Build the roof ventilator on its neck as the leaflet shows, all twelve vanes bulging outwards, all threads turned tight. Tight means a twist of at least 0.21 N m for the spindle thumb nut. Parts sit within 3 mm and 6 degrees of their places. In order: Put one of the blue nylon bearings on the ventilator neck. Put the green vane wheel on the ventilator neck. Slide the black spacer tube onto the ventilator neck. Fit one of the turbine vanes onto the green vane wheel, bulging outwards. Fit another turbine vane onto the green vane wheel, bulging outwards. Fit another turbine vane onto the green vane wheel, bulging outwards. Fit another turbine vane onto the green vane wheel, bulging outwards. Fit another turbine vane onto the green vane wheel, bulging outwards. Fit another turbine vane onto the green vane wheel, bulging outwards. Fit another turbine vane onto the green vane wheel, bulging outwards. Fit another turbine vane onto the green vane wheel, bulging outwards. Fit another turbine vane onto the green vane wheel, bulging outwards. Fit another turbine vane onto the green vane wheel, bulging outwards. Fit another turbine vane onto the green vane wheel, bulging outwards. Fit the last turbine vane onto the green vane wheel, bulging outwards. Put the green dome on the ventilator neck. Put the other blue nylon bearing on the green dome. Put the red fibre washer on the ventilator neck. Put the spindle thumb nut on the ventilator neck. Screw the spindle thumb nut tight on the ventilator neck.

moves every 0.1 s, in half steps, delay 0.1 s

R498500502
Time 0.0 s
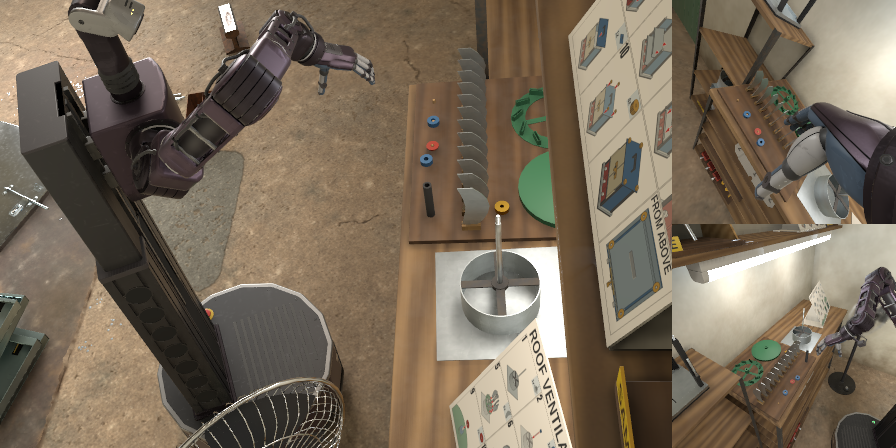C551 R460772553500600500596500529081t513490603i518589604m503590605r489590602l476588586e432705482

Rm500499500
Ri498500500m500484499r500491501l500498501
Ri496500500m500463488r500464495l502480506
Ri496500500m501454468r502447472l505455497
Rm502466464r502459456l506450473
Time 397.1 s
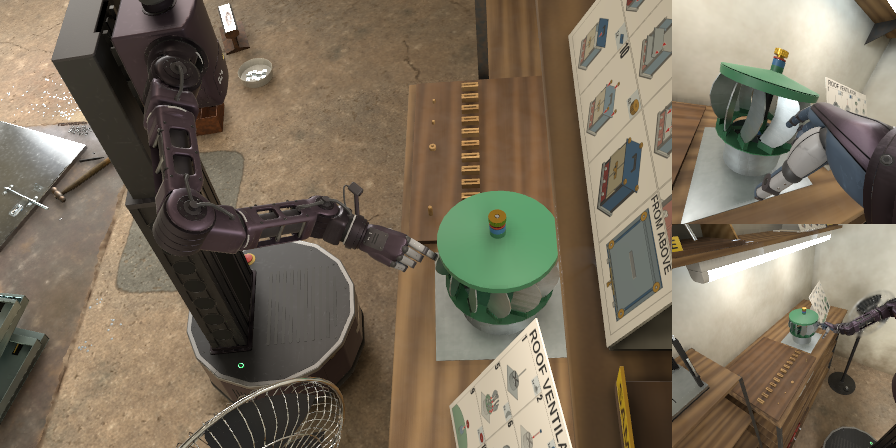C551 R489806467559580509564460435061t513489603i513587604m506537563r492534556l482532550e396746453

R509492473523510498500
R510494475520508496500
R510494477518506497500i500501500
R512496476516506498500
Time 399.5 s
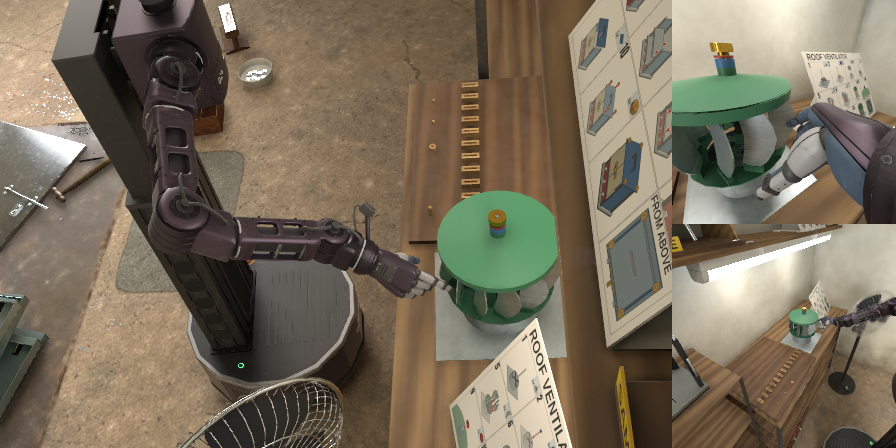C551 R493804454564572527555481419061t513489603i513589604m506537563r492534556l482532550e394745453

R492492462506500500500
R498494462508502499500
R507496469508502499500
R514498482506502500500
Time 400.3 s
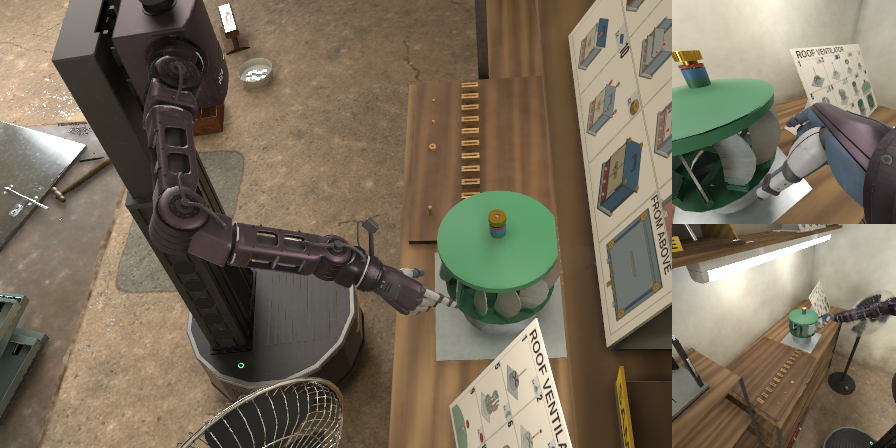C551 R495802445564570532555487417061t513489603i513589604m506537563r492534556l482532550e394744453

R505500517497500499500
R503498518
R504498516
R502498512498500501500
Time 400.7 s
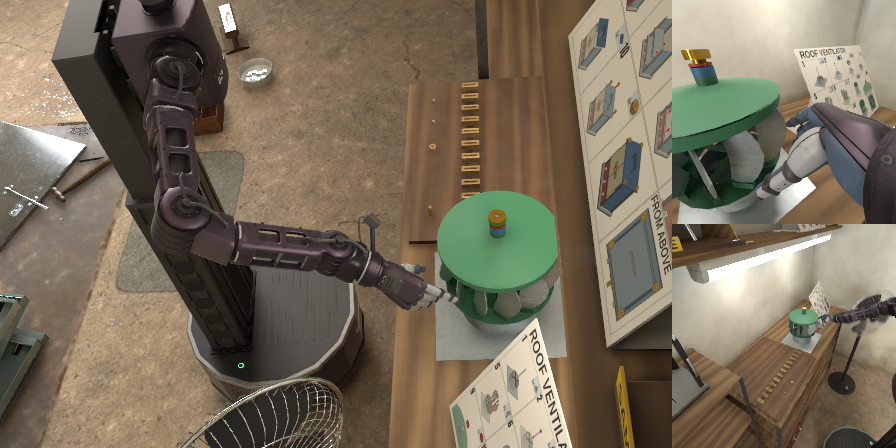C551 R496802447565570531554486417061t513489603i513589604m506537563r492534556l482532550e395745453

hold
R500500504
hold
hold
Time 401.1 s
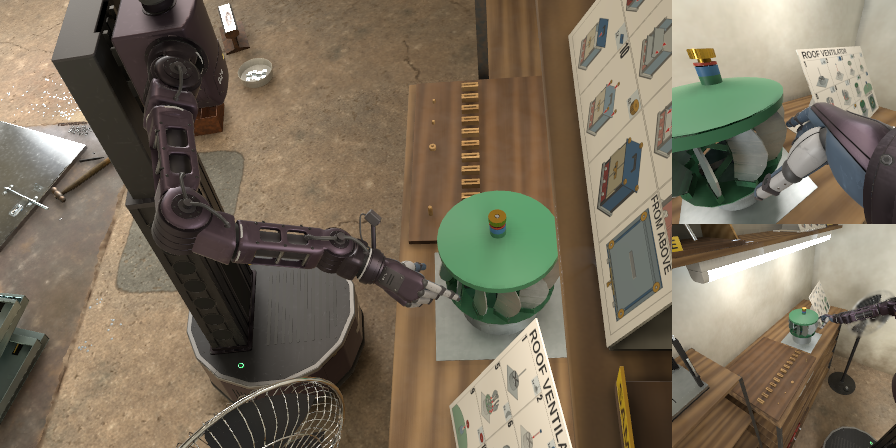C551 R496803448565570531554486417061t513489603i513589604m506537563r492534556l482532550e395745453

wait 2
R500498500
R499498496
R496498491t500510501i500495501
R490498485t500517501i500488501
R482496477t500515501i500487501
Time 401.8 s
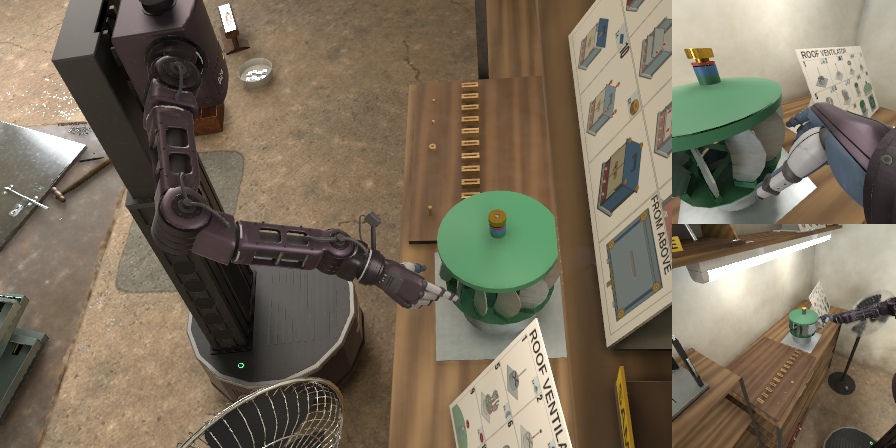C551 R496803447565570531555486417058t513492604i513587605m506537563r492534556l482532550e395745453

R470490473t500502500i500493500
R459480471t500509500i500491500m500500499r500500499l500501499
R441466469t500504500i500496500l500501500
R427456466t500510500i500492500l500500499
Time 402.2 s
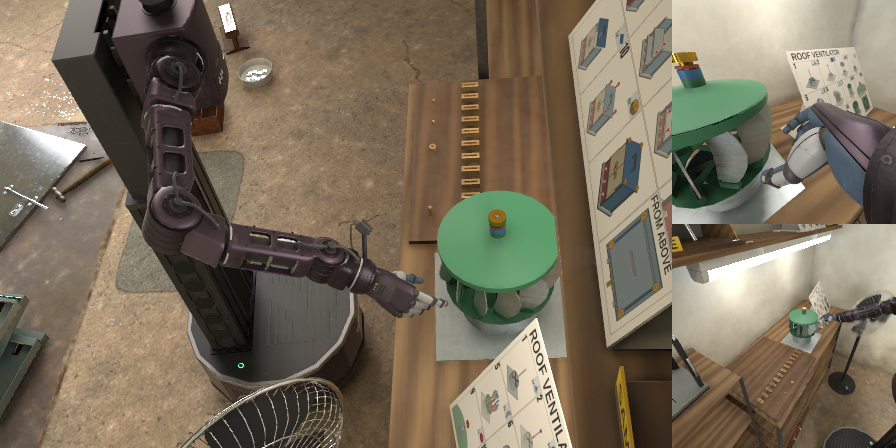C551 R491801442564570531555486417038t513505605i513573605m506537562r492534556l482533550e391743453

R422452464t501519497i501481497m500500497r500500498l501500498e426462499
R427456468t500498500i500501500m500500501r500500501l501500500e431470503
R445466474r500500501e442482505
R464476484
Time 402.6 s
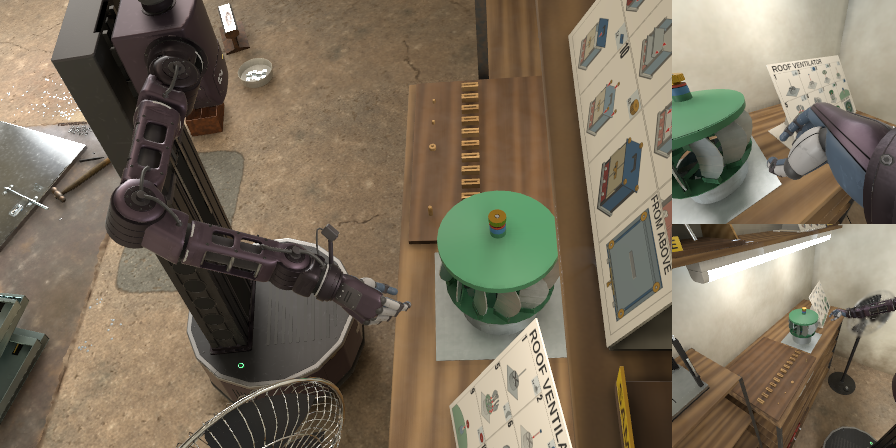C551 R477793436565570530554486417017t513519604i513560604m506537561r492534554l482533549e378735453

R483488494l500500501
hold
R501498502
hold
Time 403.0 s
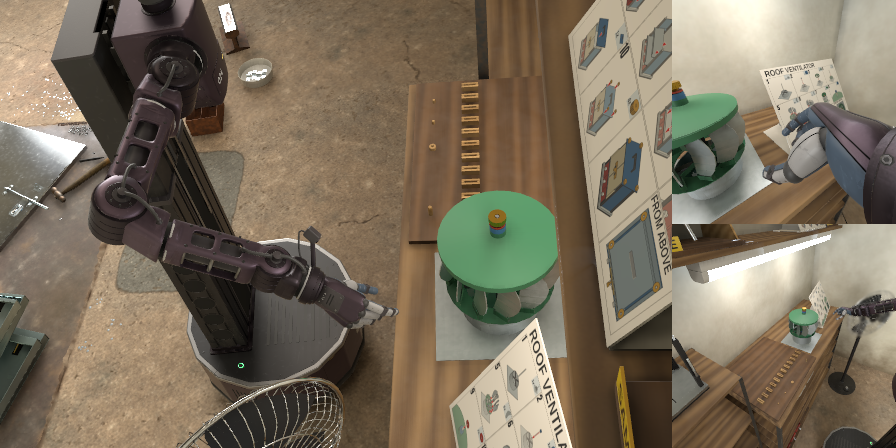C551 R472790433565570531554486417033t513508605i513570605m506537563r492534555l482533550e373734453

hold
hold
Rt500488500i500512500
Rt500481499i500519499
hold
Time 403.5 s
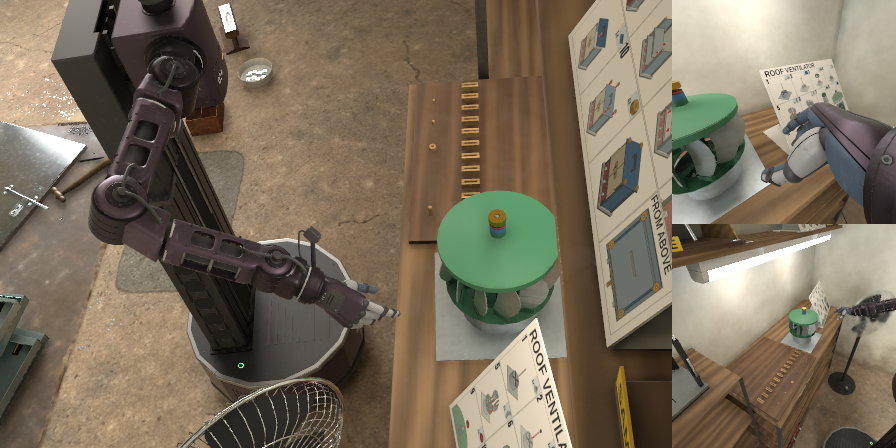C551 R472790433565570531554486417044t513501605i513578606m506537563r492534555l482533550e373733453

hold
hold
hold
hold
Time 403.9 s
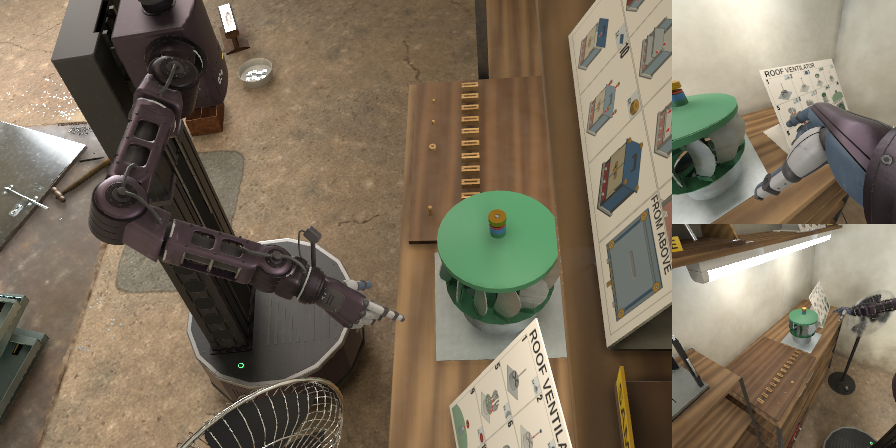C551 R472790433565570531554486417061t513489603i513589604m506537563r492534555l482533550e373733453

hold
hold
hold
hold
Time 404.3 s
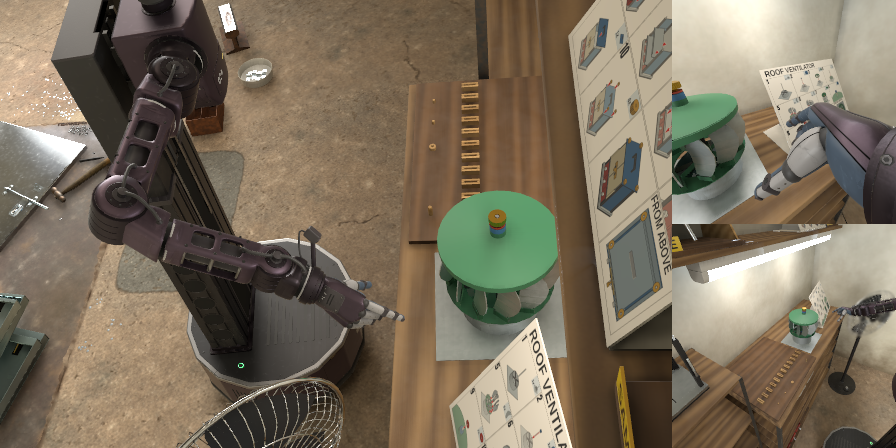C551 R472790433565570531554486417061t513489603i513589604m506537563r492534555l482533550e373733453

hold
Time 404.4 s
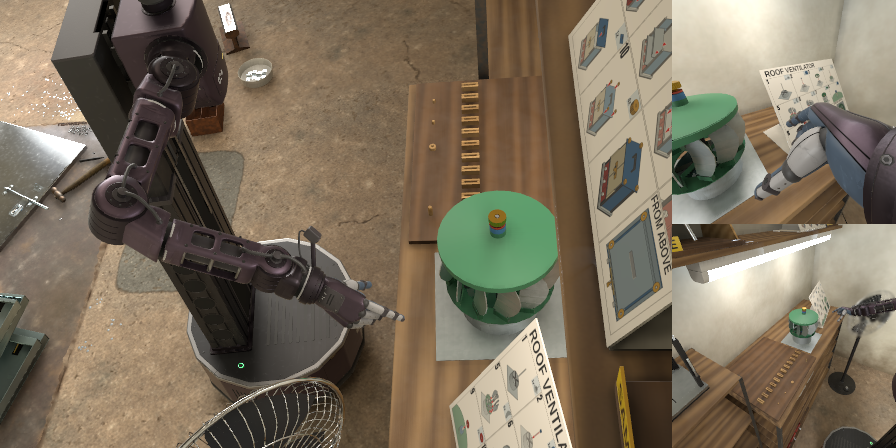C551 R472790433565570531554486417061t513489603i513589604m506537563r492534555l482533550e373733453

hold
hold
hold
hold
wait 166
done
